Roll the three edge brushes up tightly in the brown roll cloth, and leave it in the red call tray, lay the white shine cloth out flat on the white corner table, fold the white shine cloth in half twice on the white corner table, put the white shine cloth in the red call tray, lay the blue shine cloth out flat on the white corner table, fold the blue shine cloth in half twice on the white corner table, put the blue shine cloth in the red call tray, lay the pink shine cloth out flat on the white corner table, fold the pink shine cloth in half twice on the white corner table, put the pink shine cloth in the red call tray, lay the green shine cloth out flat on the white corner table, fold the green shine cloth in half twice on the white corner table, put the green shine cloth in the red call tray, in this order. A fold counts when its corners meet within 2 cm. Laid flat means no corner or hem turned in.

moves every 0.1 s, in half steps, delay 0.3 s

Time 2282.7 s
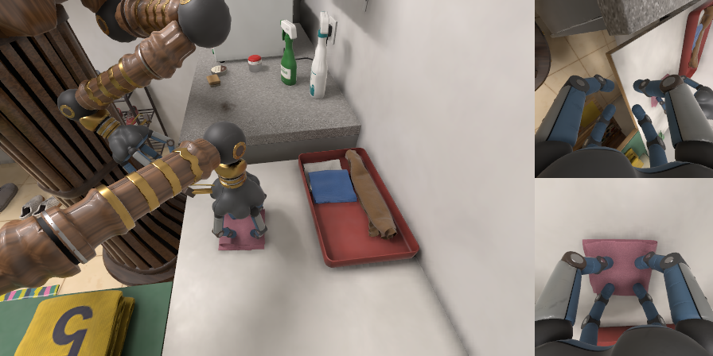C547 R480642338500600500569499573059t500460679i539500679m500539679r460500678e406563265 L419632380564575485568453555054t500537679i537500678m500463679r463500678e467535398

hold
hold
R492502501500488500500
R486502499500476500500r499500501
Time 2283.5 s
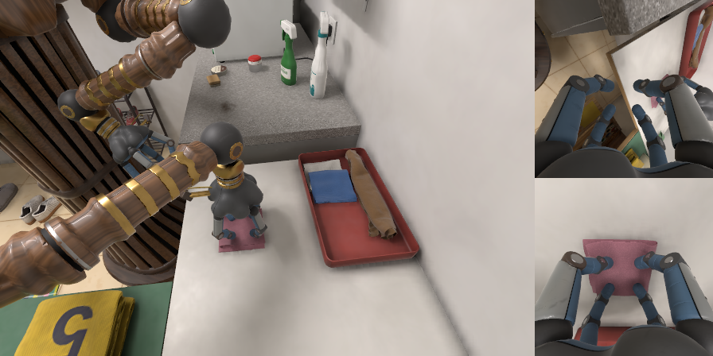C547 R478642338501600500558499582059t500461679i539500679m500539679r460500679e405565264 L419632380564575485568453555054t500537679i537500678m500463679r463500678e467535398

R482502499500472500500
R484502499500472502500t500500499r501500500
R484502499500472502500e494490494
R484502499500470502500
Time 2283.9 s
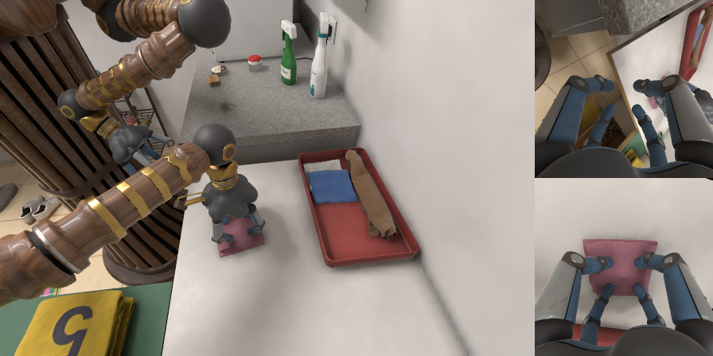C547 R474642337501600500538500592059t500461679i539500679m500539679r460500679e402564262 L419632380564575485568453555054t500537679i537500678m500463679r463500678e467535398

R484502499500470502500t500500501
R484502497500472500500
R482502497500472500500
R482502499500472502500
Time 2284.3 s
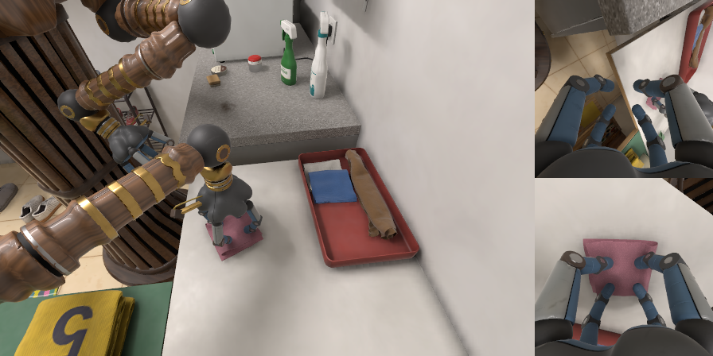C547 R472642336500600500517500599059t500461678i539500679m500539679r460500679e400562261 L419632380564575485568453555054t500537679i537500678m500463679r463500678e467535398

R484502499500470502500i502499500m501501501
R484502499500470500500
R484502497500472500500t500499500
R484502497500472502500e494494496
